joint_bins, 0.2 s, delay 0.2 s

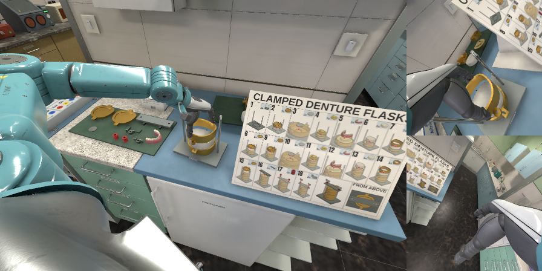R joints 78 109 -19 112 112 -101 15, 251 -467 434, 0 0 -100, 100 1 0, 96, tips 15 -12 123, 21 106 124, 4 106 125. L joints 95 81 -101 120 61 -50 42, 456 356 116, 0 0 -100, -99 13 0, 86, tips 15 0 124, 23 -104 125, 6 -98 125. Torso joints 374. Base. Head 40 44. Camera 110 53 524, 55 46 -70, 64 -77 0

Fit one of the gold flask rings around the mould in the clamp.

128 128 128 128 128 128 128 255 128 128 128 128 128 128 128 128 128 126 127 127 129 120 127 138 188 128 128 128 128 128 128 128 128 128 128 128 128 128 128 128
